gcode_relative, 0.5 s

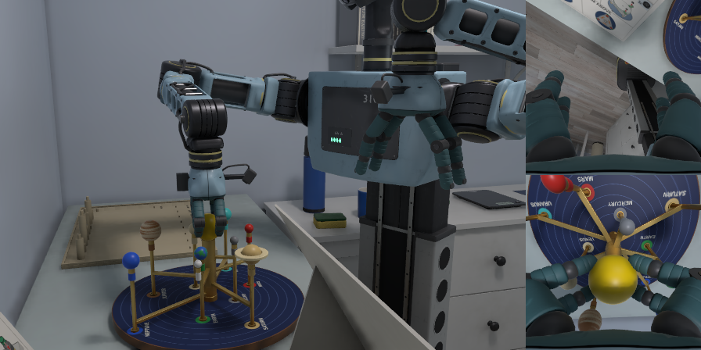R 454 -90 142, -1 0 -100, 56 83 0, 29, tips 19 -23 109, 19 22 109, -19 21 109, -19 -22 109. L 372 263 306, 0 0 -100, 0 -100 0, 112, tips 19 66 131, 19 -66 131, -19 -66 131, -19 66 131. Base. Camera 1007 615 448, -69 -70 -21, -71 70 0

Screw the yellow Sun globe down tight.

T1 G91 G1 X0.1 Y0.1 Z0.7 A-0.2 B-0.2 C-41.3 S13.8
T2 G91 G1 X0.1 Y-0.4 Z0.1
